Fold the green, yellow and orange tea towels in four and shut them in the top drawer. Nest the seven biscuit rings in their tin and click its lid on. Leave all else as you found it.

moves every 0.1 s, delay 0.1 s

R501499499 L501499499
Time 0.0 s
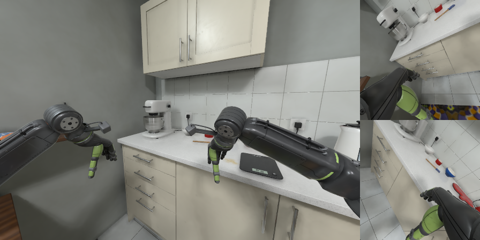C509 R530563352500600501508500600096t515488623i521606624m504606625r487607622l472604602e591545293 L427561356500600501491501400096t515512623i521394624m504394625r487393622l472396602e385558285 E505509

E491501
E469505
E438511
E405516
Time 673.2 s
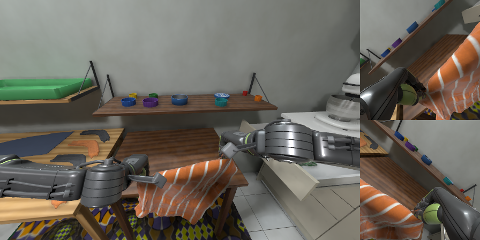C528 R538580330495597523478477595000t515541625i522552626m504551626r487547621l473549609e620545276 L468598323500598522499522402000t515461625i522448626m504451626r487453622l472451610e390554284 E496528

R499525521503497501500 L499518510501498500500
R499524521503497501500 L499518510502498500500
R499525521503498501500 L499518510502498500500
R498524521504497500500 L499518510502498500500
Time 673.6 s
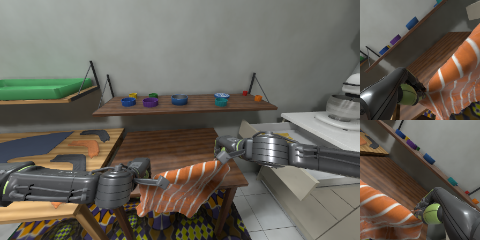C528 R538591340492596526475473593000t515541625i522552626m504551626r487547621l473549609e620550277 L468606328500597524502524403000t515461625i522448626m504451626r487453622l472451610e391559286 E496528

R499524521504497500500 L499517511502498500500e504508503
R499524521503498501500 L499517512502498500500
R499523522503498502500e495509508 L499516513502498501500
R498522524504497501500 L499515514503498500500
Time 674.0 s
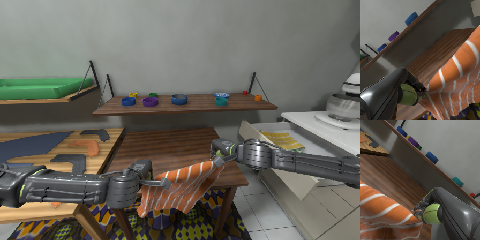C528 R537600348491595530472469591000t515541625i522552626m504551626r487547621l473549609e619556280 L467613332499596526504526404000t515461625i522448626m504451626r487453622l472451610e392563287 E496528

R498520524505497501500 L499513515504498500500
R499520524505497502500 L499512516504498500500
R499518526505497502500 L499510517504499500500
R499518527505498502500 L499509518504498501500
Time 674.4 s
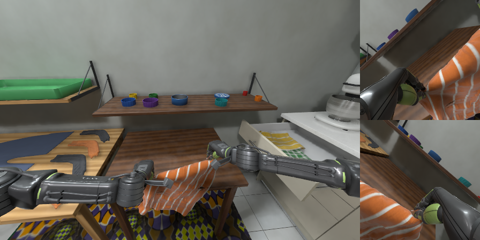C528 R536611361487592536469462587000t515541625i522552626m504551626r487547621l473549609e616561284 L467620341498595532508532405000t515461625i522448626m504451626r487453622l472451610e395568288 E496528

R498517527505498502500 L499508520505498501500
R498516527505497502500 L499508520505498500500
R499515528505497502500 L499507520505498500500e508505505
R499515528505497502500 L499506520505498500500e510504506
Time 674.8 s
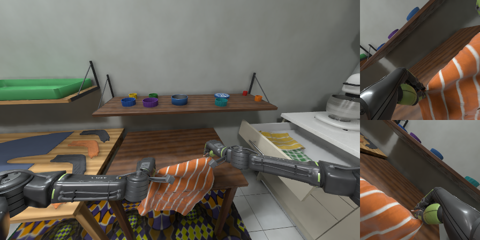C528 R535619374482589541466455583000t515541625i522552626m504551626r487547621l473549609e612567288 L467624350496593537510538408000t515461625i522448626m504451625r487453622l472451610e397572290 E496528

R498515527506497502500 L499506521506498501500e510505506
R498514525506498502500 L499506519505498501500
R499512523505498501500 L499505517504498500500
R499509518504498501500 L499503513504499500500
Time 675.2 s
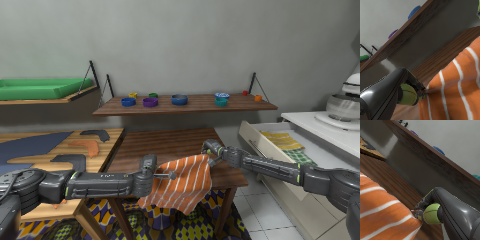C528 R535625384479586546465449578000t515541625i522552626m504551626r487547621l473549609e607575292 L467627358494590543512544411000t515461625i522448626m504451625r487453622l472451610e401574292 E496528

R499506513 L499502509503499500500
R500503506 L499501504
R499500501501500500500 L499499501501500500500
hold
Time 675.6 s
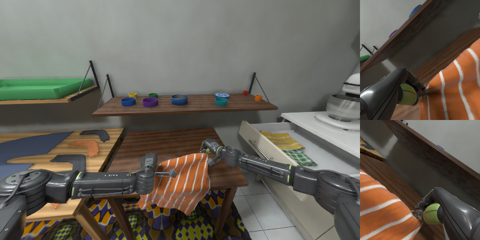C528 R534628391477584549464446576000t515541625i522552626m504551626r487547621l473549609e603579294 L466628363493588546513547413000t515461625i522448626m504451625r487453622l472451610e403576293 E496528

hold
R500498499
hold
R500498500
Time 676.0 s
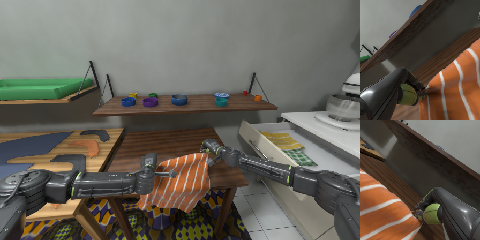C528 R534628391477584549464446576000t515541625i522552626m504551626r487547621l473549609e603580294 L466628363493588547513547413000t515461625i522448626m504451625r487453622l472451610e403576293 E496528

L499499500
hold
hold
R499498499
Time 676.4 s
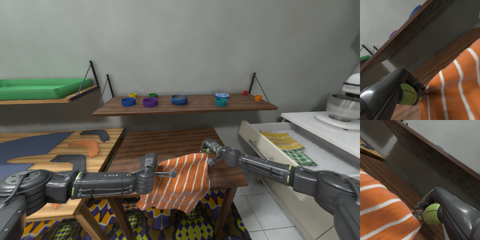C528 R535628391477584549464446576000t515541625i522552626m504551626r487547621l473549609e603580294 L466628363493588547513547413000t515461625i522448626m504451625r487453622l472451610e403576293 E496528

hold
E500501
E502515
E505539
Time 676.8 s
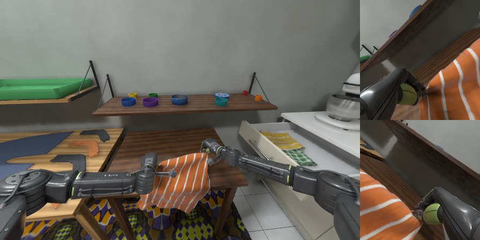C528 R534628391477584549464446576000t515541625i522552626m504551626r487547621l473549609e603580294 L466628363493588547513547413000t515461625i522448626m504451625r487453622l472451610e403576293 E496528

E507561
E508566
E506549
hold
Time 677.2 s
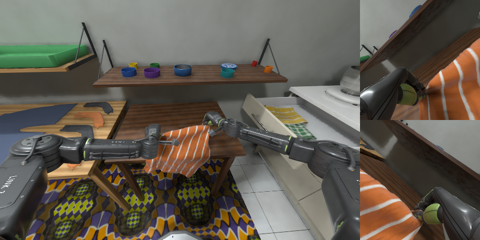C542 R539622392478584550466446577000t515541625i522552626m504551626r487547621l473549609e605574292 L470623365494588547511547412000t515461625i522448626m504451625r487453622l472451610e405570297 E498542

hold
hold
hold
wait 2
R499502509502499501500 L499502506501500500500
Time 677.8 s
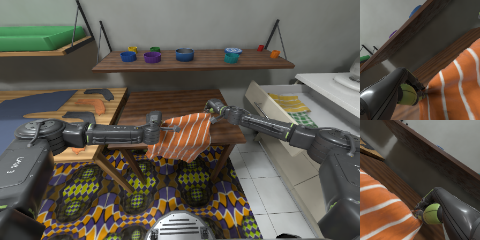C545 R540621392479584550467446577000t515541625i522552626m504551626r487547621l473549609e606573292 L471621366495588547510547412000t515461625i522448626m504451625r487453622l472451610e405569298 E498545

R499505518505499502500 L499505514502500500500
R499508521505500503500 L499507518503500500500
R499507521505500503500 L499507518504500500500e509504504
R498506521506500502500 L499507517503500500500
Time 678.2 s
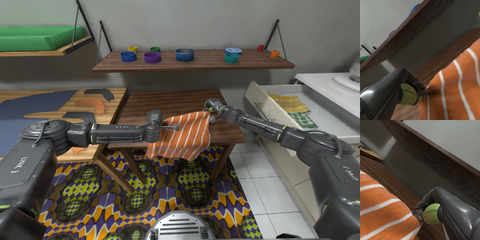C545 R540623399476581554468441574000t515541625i522552626m504551626r487547621l473549609e601580294 L471623372494587549510549414000t515461625i522448626m504451625r487453622l472451610e407571299 E498545

R499506518505500502500 L500505515503500501500
R500504510503500501500 L499503509
R500500503 L499500503501500500500
hold
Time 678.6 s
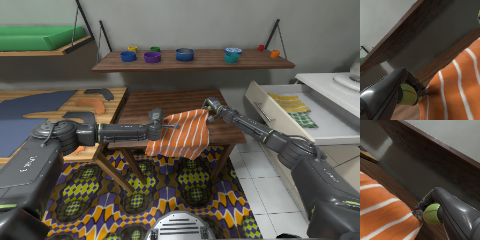C545 R540626406474577558469436571000t515541625i522552626m504551626r487547621l473549609e593588295 L471626378494585552510552415000t515461625i522448626m504451625r487453622l472451610e410572300 E498545

hold
hold
hold
hold
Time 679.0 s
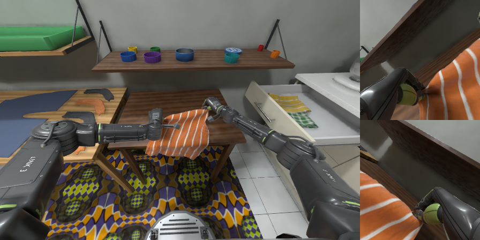C545 R540626406474577559469436570000t515541625i522552626m504551626r487547621l473549609e593588295 L471626378494585552510553416000t515461625i522448626m504451625r487453622l472451610e410572300 E498545

B505500500
B516500500
B530500500
B540499500
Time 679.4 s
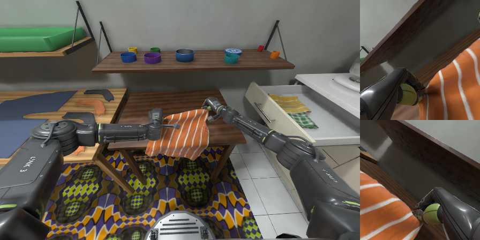C545 R540625407474576559469435570000t515541625i522552626m504551626r487547621l473549609e593588297 L471625379494585553510553416000t515461625i522448626m504451625r487453622l472451610e410572302 E498545

B546499500
L500501501 B546500500
B541500500
B531500500
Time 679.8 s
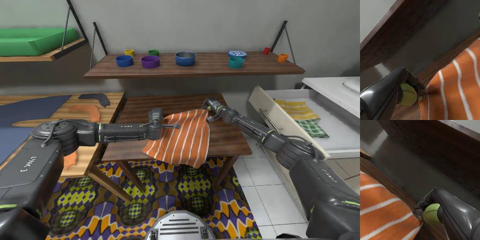C545 R540627406474577559469436570000t515541625i522552626m504551626r487547621l473549609e593588294 L471627378494585552510552415000t515461625i522448626m504451625r487453622l472451610e410572299 E498545

B519500500
hold
hold
hold
